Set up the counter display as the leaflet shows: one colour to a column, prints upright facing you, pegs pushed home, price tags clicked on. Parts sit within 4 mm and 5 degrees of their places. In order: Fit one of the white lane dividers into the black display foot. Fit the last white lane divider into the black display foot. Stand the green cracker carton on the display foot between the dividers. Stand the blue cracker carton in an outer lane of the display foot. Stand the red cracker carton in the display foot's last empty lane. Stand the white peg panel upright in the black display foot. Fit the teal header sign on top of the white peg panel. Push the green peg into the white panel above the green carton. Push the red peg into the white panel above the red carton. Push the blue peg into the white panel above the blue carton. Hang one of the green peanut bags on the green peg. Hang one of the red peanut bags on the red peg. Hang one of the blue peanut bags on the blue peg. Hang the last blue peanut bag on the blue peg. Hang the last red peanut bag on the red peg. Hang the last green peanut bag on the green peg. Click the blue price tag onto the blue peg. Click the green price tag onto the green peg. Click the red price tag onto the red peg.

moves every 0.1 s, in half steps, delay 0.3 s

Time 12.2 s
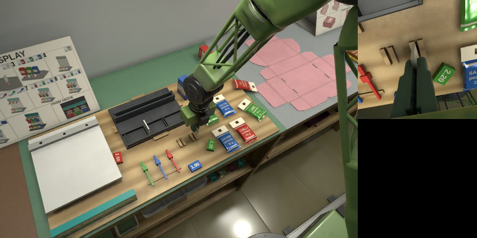C555 R523682368500600500586500550003e563517324

R455484520
R442524529
R435552532
R427570534
R430570531
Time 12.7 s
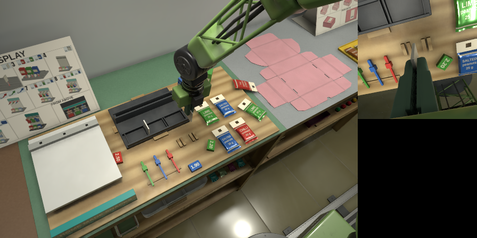C555 R512669373500600500586500550003e562516322

R449562524
R472548513
R489524506
R498510500
hold
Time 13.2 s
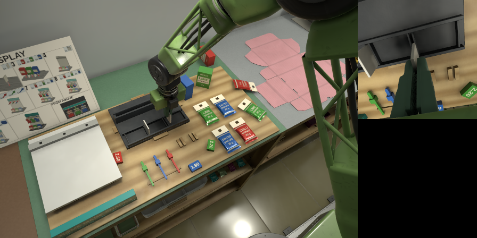C555 R497685380500600500586500550003e546530333

hold
hold
R500504502
R500508502
R500512500500502500500
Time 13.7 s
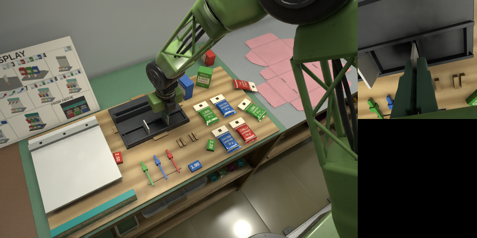C555 R496687380500600500586500550003e545530333

R500510500
R500510500
R500512500
R500512500
R500510500
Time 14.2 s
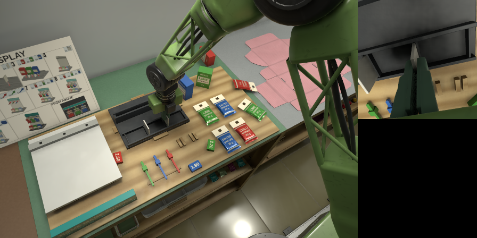C555 R496690380500600500587500549003e544532335

R500508500
R500506500
hold
R500500500
hold
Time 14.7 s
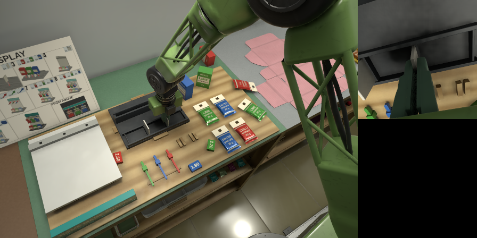C555 R496692380500600500587500549003e543533336

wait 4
R500500500500500500510
hold
hold
hold
R500494500500500500540
R500478500500500500540
R505460505500502500540
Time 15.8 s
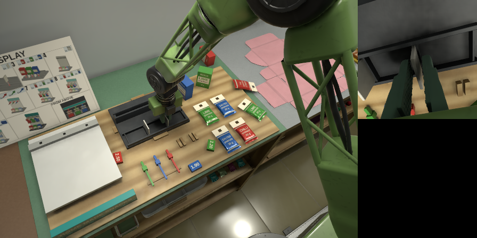C555 R496692380500600500587500549016e543533336

R518452523500510500540
R533454545500520500500
R548466564500528500500
R559474577500534500500
R562476582500536500500
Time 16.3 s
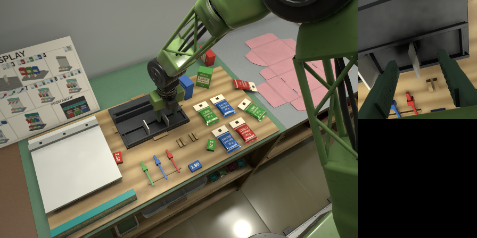C555 R499684384500600500589500545072e550528334

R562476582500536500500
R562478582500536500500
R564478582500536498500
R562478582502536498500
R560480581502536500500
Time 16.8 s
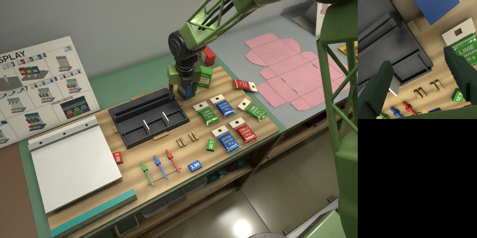C555 R515676405499600500599501514076e563528344

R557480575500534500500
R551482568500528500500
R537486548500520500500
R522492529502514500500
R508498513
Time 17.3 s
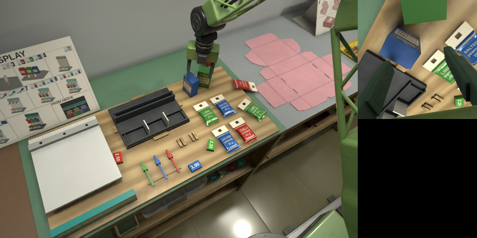C555 R531670427500600499598500480076e573529353

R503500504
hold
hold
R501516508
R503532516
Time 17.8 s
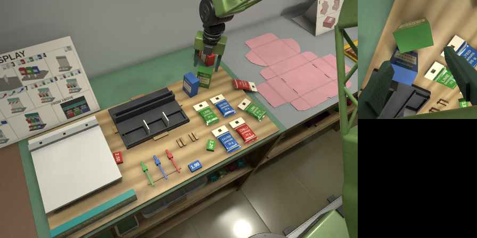C555 R535669433500600500596500472076e575530355

R505546517
R505546515500498500500
R503546514
R502540510
R503526506
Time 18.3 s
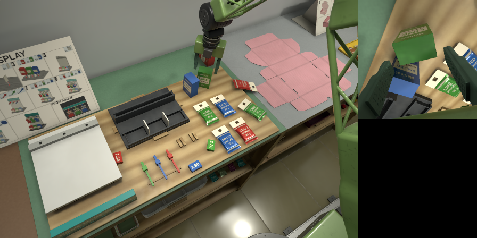C555 R536677436500600500596500473076e574535361

R501516504
R500506502
hold
R500500500
hold
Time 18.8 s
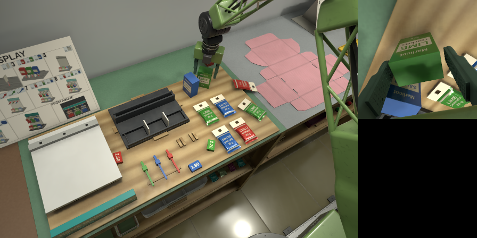C555 R537684438500600500596500473076e572539365

R500500500500500500477
hold
hold
hold
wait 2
R500496498
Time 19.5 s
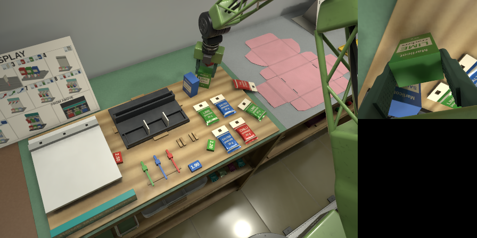C555 R537684438500600500596500473059e572539365

R501476494
R503456483500496500500
R509452452500488500500
R514462422500480500500
R515464406500476500500
R514466402498476498500
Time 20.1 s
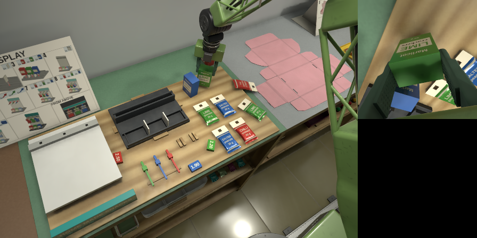C555 R537678435500600500597500476059e575533358

R501470406498476498500
R484474415498476500500
R462480426498476500500
R443484433500476500500
R422490441500474500500
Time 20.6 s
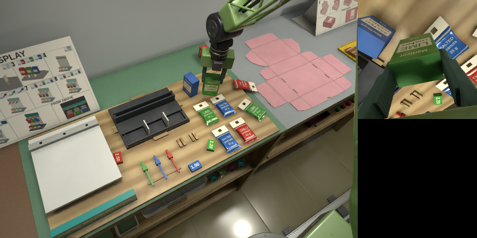C555 R539668407500600500600500500059e577519340

R413492447498474500500
R405494450498476500500
R405492450500476500500
R405492450500476500500
R406494452500476500500
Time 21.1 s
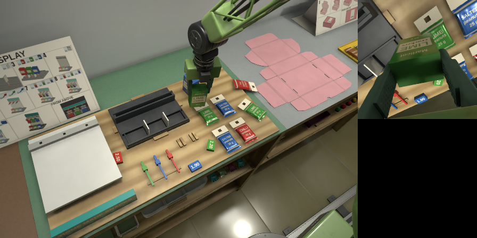C555 R518665391500600500597500524059e567518329

R404494453500474502500
R410496452498476502500
R437506467498484500500
R467518484500492500500
R487514494500496502500
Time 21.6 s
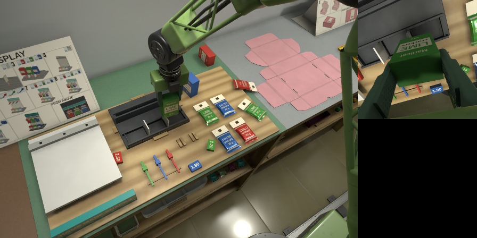C555 R492664377500600500589500546059e554520322

hold
hold
hold
R500508500
R500518500
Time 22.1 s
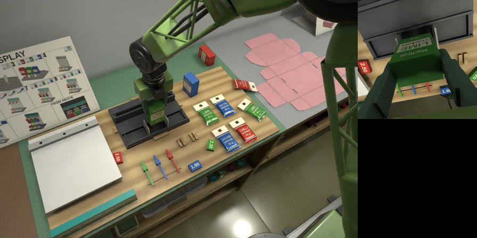C555 R488666375500600500587500550059e550522321

R500532500
R502542500
R502544500
R500538500
R500530500
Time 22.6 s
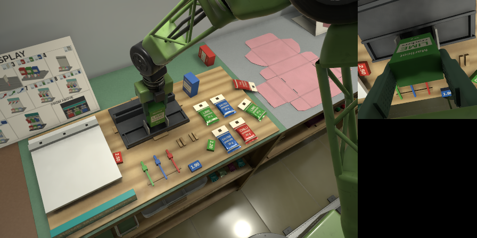C555 R488673375500600500587500549059e547524324

R500524500
R500514500
R500508500
hold
hold
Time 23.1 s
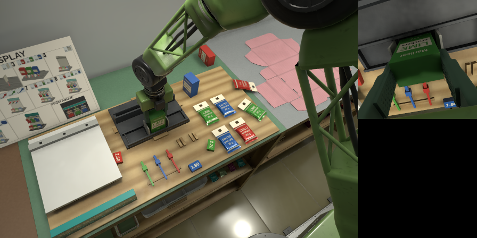C555 R488680375500600500587500549059e544528327

R500502500500500500513
hold
hold
hold
R500490500500500500504
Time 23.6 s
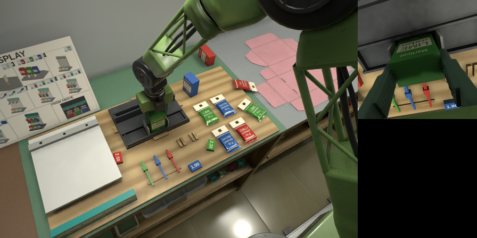C555 R488681375500600500587500549068e543528327

R500476500
R503460504500504500500
R506450509500508500500
R511458518500516500500
R520478531500526500500
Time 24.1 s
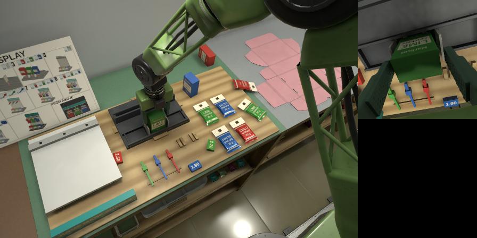C555 R488676376500600500588500548076e546526325

R526496540500534500500
R526500540500536500500
R524498540500536500500
R526498540500536500500
R526500540500536500500
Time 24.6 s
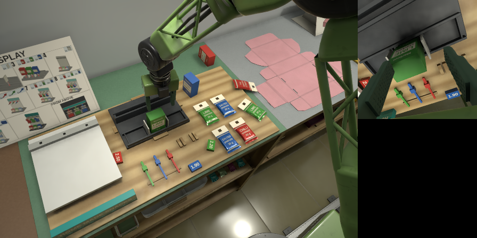C555 R493670384500600500597500525076e551524328

R526500540500536500500
R526500540500534500500
R526498540500534500500
R524498540500536498500
R526500542500536498500
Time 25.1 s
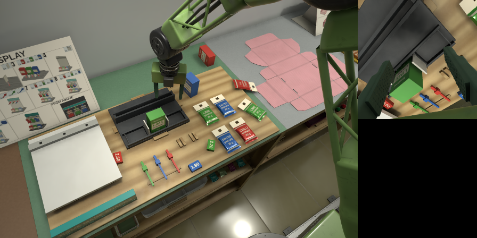C555 R500670395500600500600500491076e555525334

R526500540502536500500
R526498540502536500500
R524498540500536500500
R524500540500534500500
R526498540500534500500
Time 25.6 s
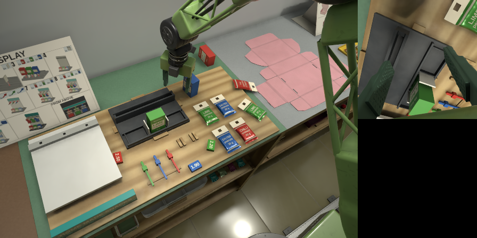C555 R507669406500600500590500457076e559527340

R526498540500536500500
R526500540500536500500
R525500536500532500500
R520500531502526500500
R512500522502518500500
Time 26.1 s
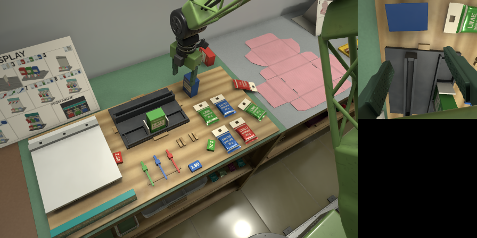C555 R514669417500600500571500429076e563529346

R506500511500510500500
R503500504500504500500
hold
hold
hold
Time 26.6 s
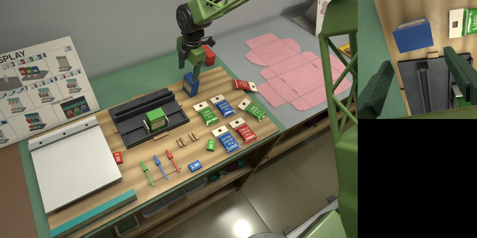C555 R517669422500600500559500419076e565530349

R505516505
R512532510
R514544512
R514546512
R512544510
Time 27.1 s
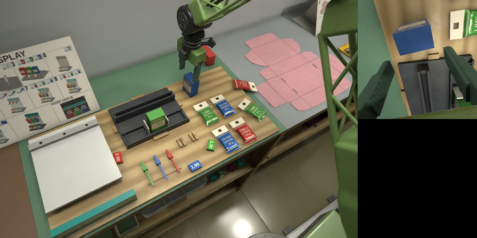C555 R518673423500600500559500420076e565532351

R509538506
R505524503
R502518502
hold
R500502500
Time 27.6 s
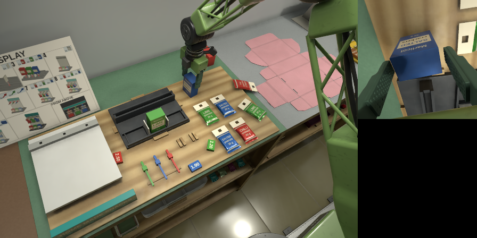C555 R521684426500600500559500420076e563537357

hold
hold
R500498500500500500477
hold
hold
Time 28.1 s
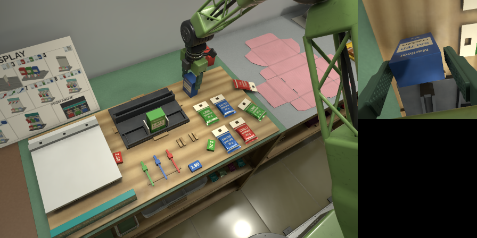C555 R521684426500600500559500420076e563537358

hold
R500498500
R500478498
R499458494500494500500
R495456483500482500500
